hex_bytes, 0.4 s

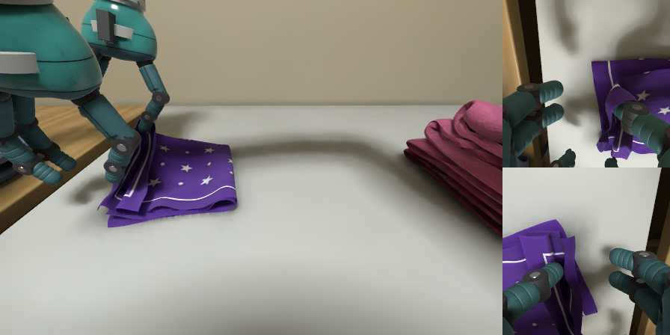R -180 120 194, -14 98 16, -99 -14 -1, 40, tips 0 -29 145, 12 28 146, -12 28 147. L -194 107 311, -17 97 -19, 98 18 4, 40, tips 0 29 146, 12 -28 147, -12 -28 147. Base. Head 0 31. Camera 178, 0 52 85, 100 0 0

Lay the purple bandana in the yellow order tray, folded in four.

7F08407AA800800800AE08008008008008008008008008007F67C27B6800800800AEC800800800800800800800800800800800800800800
